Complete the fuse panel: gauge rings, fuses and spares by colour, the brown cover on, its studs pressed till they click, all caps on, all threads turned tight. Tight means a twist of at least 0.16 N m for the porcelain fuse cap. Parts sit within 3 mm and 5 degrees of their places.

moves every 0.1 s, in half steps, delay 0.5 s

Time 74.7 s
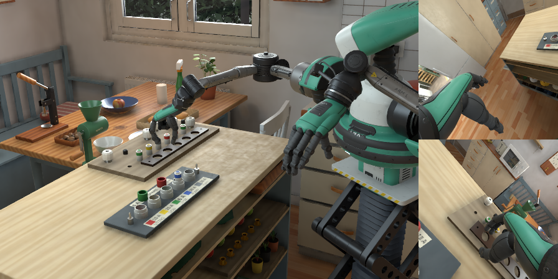C522 R459660648500600503405499530040t515519625i523574626m506574626r490540566l478539560e553610691 L554612493500600500586500550096t515512623i521394624m504394625r487393622l472396602e639600461

R488518543500514500500
R493516526500510500500
R497510512500506500500
hold
hold
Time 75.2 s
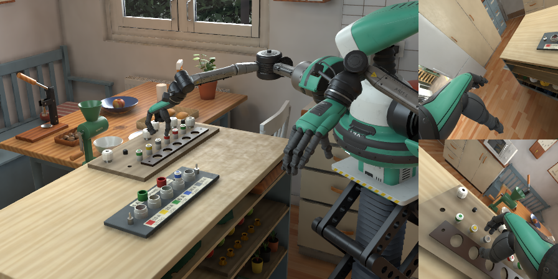C522 R453662671500600501410499544040t515519625i523574626m506574626r490540566l478539560e555609692 L554612493500600500586500550096t515512623i521394624m504394625r487393622l472396602e639600461

hold
R498518501t500506500i500495500m501495500
R497536502
R497538500t500506500i500495500m500495500
R499528498t500505500i500495500m500494500
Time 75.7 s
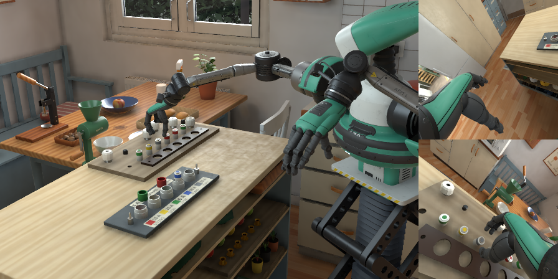C522 R451666677500600500414500552040t515519625i523574626m506574626r490540566l478539560e554609691 L554612493500600500586500550096t515512623i521394624m504394625r487393622l472396602e639600461

R500514500t500505500i500495500m500494500
Rt500505500i500494500m500494500
Rt500505500i500494500m500494500
Rt500505500i500494500m500494500
Rt500500499i500494500m500499500
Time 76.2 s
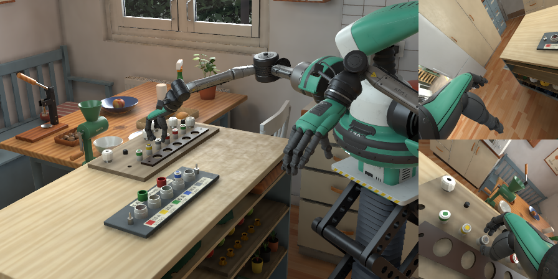C522 R450672678500600500414500551028t515525625i523569626m506569626r490540566l478539560e553610690 L554612493500600500586500550096t515512623i521394624m504394625r487393622l472396602e639600461

Rt500505498i500498499m500498498
R500498500t501511497i500498498m500496497r500500498l501501498
R500488500t501512497r500500497
R502474499i499497499r500500497l501500497
R507458487500494500500t501509498i499496499m499495498r500500497l501500497
